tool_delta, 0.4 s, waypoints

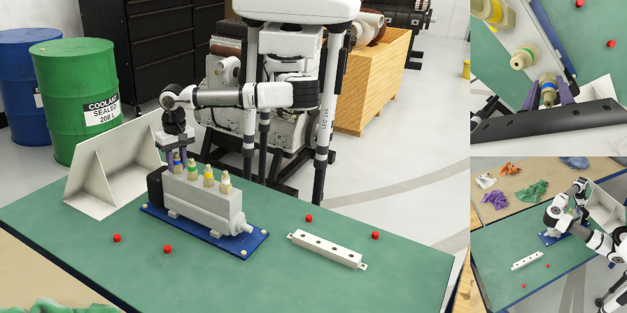R -174 628 1071, 0 100 1, -80 0 -60, 32. Base. Camera 809, 1 48 87, 100 -1 0

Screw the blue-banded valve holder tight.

R500500500500500513468 B500500500
